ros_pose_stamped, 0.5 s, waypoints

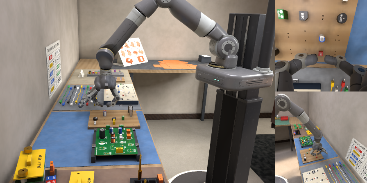R 608 -244 40, 2 -1 -100, 94 -34 2, 14, tips 0 -20 158, 30 125 157, 0 17 160, -30 125 157. Base. Camera 1043 994 518, -43 -85 -29, -90 44 3
pose: {position: {x: 0.6080, y: -0.2439, z: 0.0404}, orientation: {x: 0.817, y: 0.576, z: 0.006, w: 0.011}}
gripper: {position: 0.0142}
thumb: {thumb_x: 0.0000, thumb_y: -0.0201, thumb_z: 0.1576}
index: {index_x: 0.0303, index_y: 0.1248, index_z: 0.1569}
middle: {middle_x: 0.0000, middle_y: 0.0174, middle_z: 0.1597}
ring: {ring_x: -0.0303, ring_y: 0.1246, ring_z: 0.1568}
base: {forward: 0.0000, left: 0.0000, turn_left: 0.000}

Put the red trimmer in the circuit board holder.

pose: {position: {x: 0.6070, y: -0.2526, z: 0.0108}, orientation: {x: 0.817, y: 0.576, z: 0.006, w: 0.013}}
gripper: {position: 0.0141}
thumb: {thumb_x: 0.0000, thumb_y: -0.0199, thumb_z: 0.1577}
index: {index_x: 0.0303, index_y: 0.1243, index_z: 0.1572}
middle: {middle_x: 0.0000, middle_y: 0.0177, middle_z: 0.1597}
ring: {ring_x: -0.0303, ring_y: 0.1243, ring_z: 0.1570}
